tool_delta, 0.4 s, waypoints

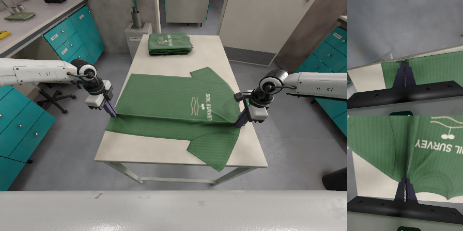R 312 519 313, 0 100 0, 10 0 100, 5. L -306 519 375, 0 100 1, 10 -1 99, 4. Base. Head 0 55. Camera 1343, 0 82 57, 100 0 0

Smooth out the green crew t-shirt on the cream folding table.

R500513466498500499501 L501506465498500499502 B500500500
